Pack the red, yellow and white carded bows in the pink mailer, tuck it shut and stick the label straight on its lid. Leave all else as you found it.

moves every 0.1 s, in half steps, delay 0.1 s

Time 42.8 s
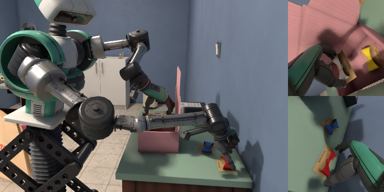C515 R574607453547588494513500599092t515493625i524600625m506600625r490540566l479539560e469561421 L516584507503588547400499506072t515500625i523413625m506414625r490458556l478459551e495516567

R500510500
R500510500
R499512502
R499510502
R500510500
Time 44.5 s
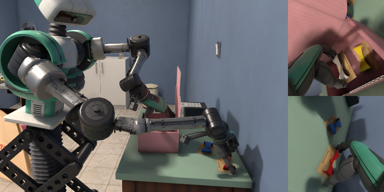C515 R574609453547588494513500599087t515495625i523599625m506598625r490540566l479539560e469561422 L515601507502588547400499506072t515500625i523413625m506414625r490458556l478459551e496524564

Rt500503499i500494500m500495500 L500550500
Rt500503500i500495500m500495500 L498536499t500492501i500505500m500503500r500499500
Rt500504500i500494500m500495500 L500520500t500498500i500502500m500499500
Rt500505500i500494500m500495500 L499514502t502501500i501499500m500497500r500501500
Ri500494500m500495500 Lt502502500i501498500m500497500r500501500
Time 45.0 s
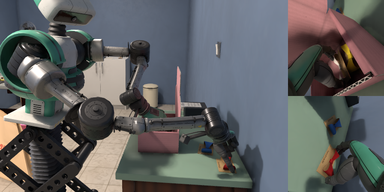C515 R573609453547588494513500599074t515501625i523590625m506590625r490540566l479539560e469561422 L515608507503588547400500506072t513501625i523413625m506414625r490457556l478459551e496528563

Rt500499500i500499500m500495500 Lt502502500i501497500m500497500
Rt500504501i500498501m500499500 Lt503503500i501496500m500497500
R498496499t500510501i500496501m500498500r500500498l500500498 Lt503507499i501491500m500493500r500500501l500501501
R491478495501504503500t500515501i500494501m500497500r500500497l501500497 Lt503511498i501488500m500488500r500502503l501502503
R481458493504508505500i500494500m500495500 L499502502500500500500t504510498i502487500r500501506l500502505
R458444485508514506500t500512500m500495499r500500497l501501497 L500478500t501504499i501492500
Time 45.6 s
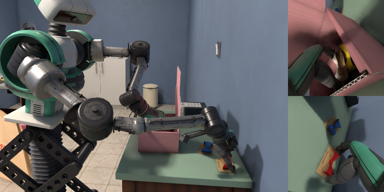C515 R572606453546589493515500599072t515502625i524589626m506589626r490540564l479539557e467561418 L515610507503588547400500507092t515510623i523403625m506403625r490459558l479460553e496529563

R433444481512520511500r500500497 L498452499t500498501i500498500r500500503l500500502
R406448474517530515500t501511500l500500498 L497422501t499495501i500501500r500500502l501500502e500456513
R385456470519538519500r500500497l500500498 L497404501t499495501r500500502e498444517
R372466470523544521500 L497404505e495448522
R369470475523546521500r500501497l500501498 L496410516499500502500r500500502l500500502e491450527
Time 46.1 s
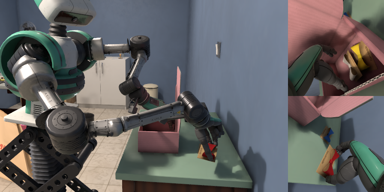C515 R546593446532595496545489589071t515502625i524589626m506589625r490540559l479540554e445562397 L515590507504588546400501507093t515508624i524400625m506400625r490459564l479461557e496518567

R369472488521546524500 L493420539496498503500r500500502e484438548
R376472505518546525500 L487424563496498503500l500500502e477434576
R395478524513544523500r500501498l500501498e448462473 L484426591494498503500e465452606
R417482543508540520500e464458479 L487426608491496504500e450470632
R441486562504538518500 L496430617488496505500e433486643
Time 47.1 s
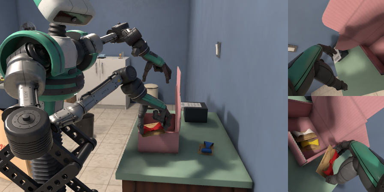C515 R510583476502600491595501532071t515502625i524589626m506589625r490543556l478542551e448565402 L518554552499596529400498504092t515507624i524400625m506400625r490459566l479461560e466509620

R518490644476536499500 L566484559489502499500
R518492640474536498500e618488672 L559490542492502498500
R516496625477532497500e604436639 L551494528493502496500
R515500607481526497500e587394606 L542496519495502497500
R513506579486522497500e559400582 L524496510
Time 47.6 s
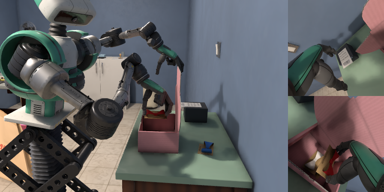C515 R514581507499596472600502503071t515502625i524589626m506589625r490543556l478542551e479556442 L533552563500598522400499506092t515507624i524400625m506400625r490459566l479461560e461513625

R511510557490516497500e532434568 L507498504
R506508532494508499500e513470540 L500500500
Re504492513
hold
R499500497503500499500
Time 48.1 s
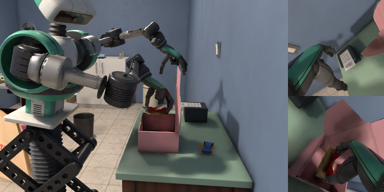C515 R516583517497594465600500493071t515502625i524589626m506589625r490543556l478542551e483547451 L535552564501598521400499506092t515507624i524400625m506400625r490459566l479461560e461514625

R500500500
hold
R500502500
R499520497e501494494
R499542497500498500500e503488490
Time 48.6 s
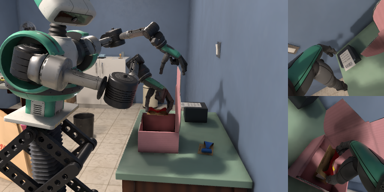C515 R516586517498594466600500493071t515502625i524589626m506589625r490543556l478542551e483547451 L535552564501598521400500506092t515507624i524400625m506400625r490459566l479461560e461513625

R501564498e504486493
R501578498e499504497
R501578498e493520501
R498568499e492526503
R497550501
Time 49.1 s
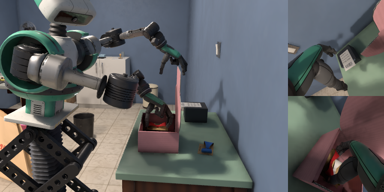C515 R516605517498594466600500494071t515502625i524589626m506589625r490543556l478542551e482549450 L535552564501598521400500506092t515507624i524400625m506400625r490459566l479461560e461513625

R497536501t501509501i499495500m500496500 L498500499
R500518500t500503500i500498500m500499500
Rt500499500i500501500m500501500
Rt500499500i500502500m500502500
R501502498t500499500i500503500m500502500
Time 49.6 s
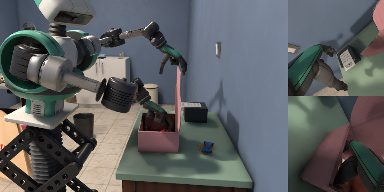C515 R516608517498594466600500494075t515500624i523590626m506591625r490543556l478542551e481551450 L535552564501598521400500506092t515507624i524400625m506400625r490459566l479461560e461513625

Rt500498500i500503500m500502500
Rt500495500i500508500m500507500r500499501l500499501
Rt500494500i501511500m500508500r500499502
Rt500497500i501511499r500498506l501498505
Ri501507499r500499504l501499504
Rr500497504l501499506
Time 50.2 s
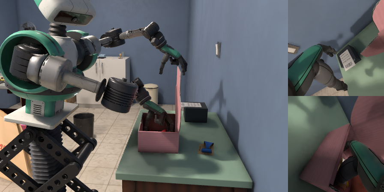C515 R516608517498594466600500494091t515494624i524601625m506599625r490541559l478540554e481551450 L535552564501598521400500506092t515507624i524400625m506400625r490459566l479461560e461513625

Ri500499500r500499505
Ri500496500l500499504
Rl500500502
Ri500498500r500500502l500500501
hold
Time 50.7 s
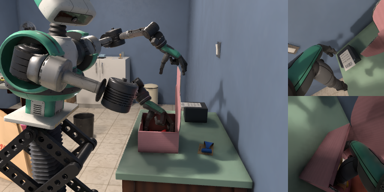C515 R516608517498594466600500494089t515495624i524600625m506599625r490540566l479539560e481551450 L535552564501598521400500506092t515507624i524400625m506400625r490459566l479461560e461513625

R500496500
R500478500i500499501
R500456500
R500432500
R500416500e511460497
R500420500e513448500
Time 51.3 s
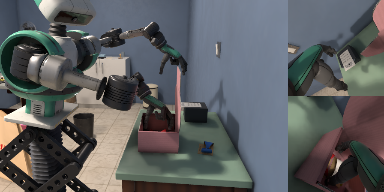C515 R516595517498594466600500494089t515495624i524599626m506599625r491540566l479539560e483546449 L535552564501598521400500506092t515507624i524400625m506400625r490459566l479461560e461513625

R499436502e512448499
R497464501e506466501
R500486500
hold
R500500500
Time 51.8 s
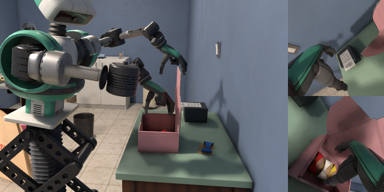C515 R516587517498594466600500494089t515495624i524599626m506599625r491540566l479539560e484539449 L535552564501598521400500506092t515507624i524400625m506400625r490459566l479461560e461513625

R496500500502498501500
R479496501510490507500e500486473
R463496501517482511500e499482459
R453498503505496503500e502480492
R454500506488514494500e507472539
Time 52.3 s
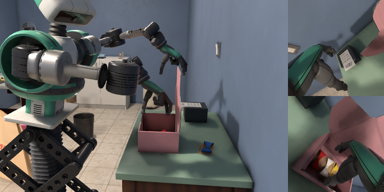C515 R511586517496596472600505502089t515495624i524599626m506599625r491540566l479539560e485536445 L535552564501598521400500506092t515507624i524400625m506400625r490459566l479461560e461513625

R471500508486514493500e507476544
R491500504493506496500
hold
hold
hold
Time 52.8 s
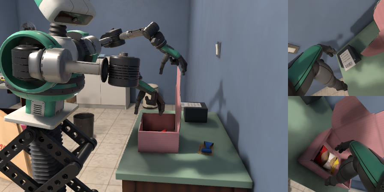C515 R506587518498594466600500494089t515495624i524599626m506599625r491540566l479539560e485533451 L535552564501598521400500506092t515507624i524400625m506400625r490459566l479461560e461513625

hold
R499494502e497506501 L499494502
R500482500e492516498 L498482499498502499500e502506501
R500468500e485514499 L496466498e503506499
R498454499501500498500e479508501 L497454501e504498497
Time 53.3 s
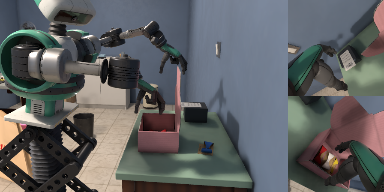C515 R506583518498594466600500494089t515495624i524599626m506599625r491540566l479539560e484535450 L534548564501598520400500507092t515507624i524400625m506400625r490459566l479461560e461514625

R498444499e477500501 L497442501501500498500e505486494
R498450499e478492502 L498448499e504480493
R500458500e480484503 L501458498e502476492
R500462500e482478504 L503462499e501476494
R500460500e485472503 L500462500e501478494
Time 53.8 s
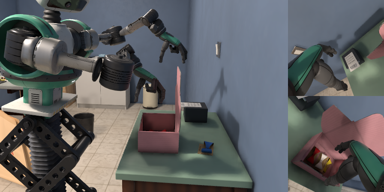C515 R506571518498594466600500494089t515495624i524599626m506599625r491540566l479539560e478532451 L534536564502598521400501507092t515507624i524400625m506400625r490459566l479461560e462509623

R500462500e486472502 L500462500e501480494
R500462500e485472503 L500462500499498502500e502482492
R500466500500500500500e486470502 L500466500e502484492
R500476500e486472502 L501478498e500492491
Le501508494
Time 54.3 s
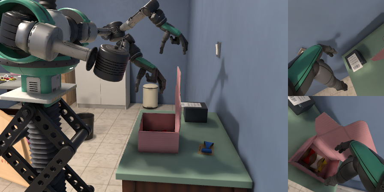C515 R506560518498594466600500494089t515495624i524599626m506599625r491540566l479539560e475524451 L534525564501598521400500506092t515507624i524400625m506400625r490459566l479461560e462505621

hold
R501504498499500502500 L500504500
hold
hold
B499500501
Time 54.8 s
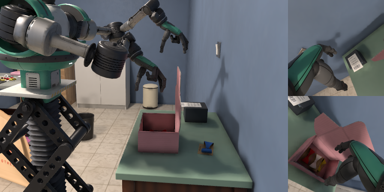C515 R507561518497594466600501494089t515495624i524599626m506599625r491540566l479539560e474524451 L535526564501598521400500506092t515507624i524400625m506400625r490459566l479461560e462506620

B490499509
B476496522
B465494533
B465494533
B475496523
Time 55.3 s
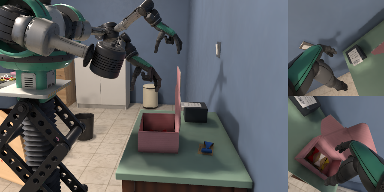C515 R493560525500594466600501502089t515495624i524599626m506599625r491540566l479539560e467524456 L517525573500598521400500498092t515507624i524400625m506400625r490459566l479461560e441506624

hold
hold
L527512500
hold
hold
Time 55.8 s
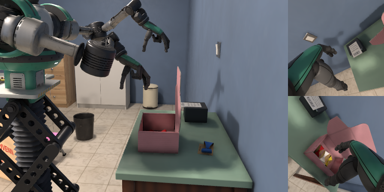C515 R492561526500594466600501504089t515495624i524599626m506599625r491540566l479539560e465524457 L516527574499598521400499497092t515507624i524400625m506400625r490459566l479461560e437506624

hold
hold
hold
hold
hold
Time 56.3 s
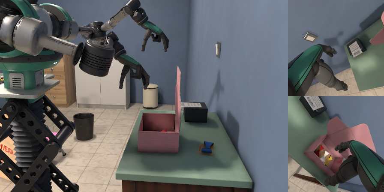C515 R490560526501594466600501504089t515495624i524599626m506599625r491540566l479539560e465524457 L514526574500598521400500497092t515507624i524400625m506400625r490459566l479461560e437506624

R509494478499478497500t500502500m500497500e510472455 L503504490502520496500t500496500i500503500m500503500
R519486454500454496500t500508500i500494499m500492500e511456409 L506510480503542495500t500491500i500509500m500508500
R530482432498438495500t500512500i500490499m500487500e498458373 L512518472504560493500t500487500i500513500m500512500
R537482420498428495500t500511500i500490500m500487501e476472355 L517522466505570491500t500487500i500512500m500512500
R541480416498424495500t500511500i500489500m500488500e455482348 L519524467505574491500t500487500i500513500m500512500
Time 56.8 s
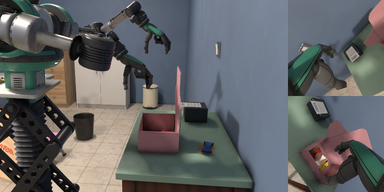C515 R497558514518593468590498544068t515505625i524590625m506587625r491540566l479539560e464516433 L517529569512597521407504536068t515495624i524412625m506411625r490459566l479461560e433507626

R541480417498424495500t500511500i500487500m500489500e438484355 L518524469505574491500t500488500i500511500m500512500
R542480418498422495500t500509500m500495500e427472367 L517522471506574489500t500496500i500502500m500501500
R542480418498422495500t500503500i500495500m500496500 L519524472505574491500t500493500i500502500m500502500r500500498l500500498
R540482422498428495500t500502500i500498500 L519522472505570491500t500499500i500503500m500504500r500500501l501500500
R540484426500434496500t500502500i500498500m500497500r500500499 L518520473502564492500i500502500m500502500r500500501
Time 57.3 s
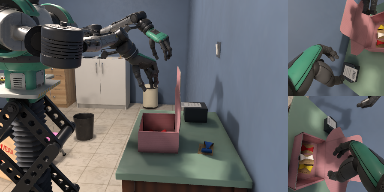C515 R507554495538591483546498589046t515516625i524577625m506577625r491540566l479539560e447509401 L522535562530595513444507583049t515484624i524420625m506419625r490459565l479461559e433510626

R541484429500438496500t499501500i500499500m501500500r499500500 L516520477504562493500t500495499i500505499m500505499r500500499l500500499
R542486432500440496500t500503500i500498500m500499500 L516522479504560493500t500501500i500501500m501500500r499500500l500500501
R544488433497438496500t500501500i500501500m500501500 L516520477505560491500t500496500i500502500m500503500l500500499
R546492429496432495500 L517522475505564491500t500502501i500499501m500501501r500500501l500500501
R548494428496428495500t500499500i500501500 L521524473506570492500t500501500m500501500
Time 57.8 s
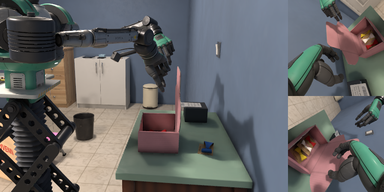C515 R519550478544590505491499600043t515518625i524576625m506576625r490540566l479539560e441508396 L527540555539592496497506600042t515481624i524425625m506423625r490460566l479461559e442516618

R549502431496428498500 L524526472506572492500i500499500
R546512438496432498500 L522528471505574491500
R532526456496450498500e545502548 L522536471505574491500e560492423
R520532474496470498500 L521540473506570489500
R508522488496486498500 L515544481505552491500
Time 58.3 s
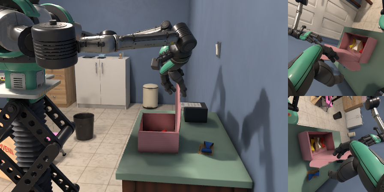C515 R530554463537589527439502579044t515517625i524577625m506576625r490540566l478539560e452510407 L534550546535589472564499577044t515483624i524424625m506424625r490460566l479461560e458516599

L508544488505530496500
R497500501 L505528496503514499500
hold
hold
hold
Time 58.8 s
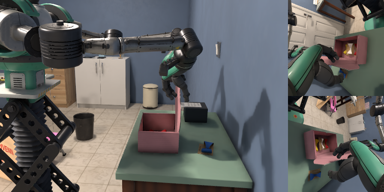C515 R530555462536589526437503578044t515517625i524577625m506576625r490540566l478539560e452511407 L535556544532589469575496566044t515483624i524424625m506424625r490460566l479461560e461516592

hold
hold
R500514504 L501514498
R501528512499498502500 L502530496
R502538514 L502538492
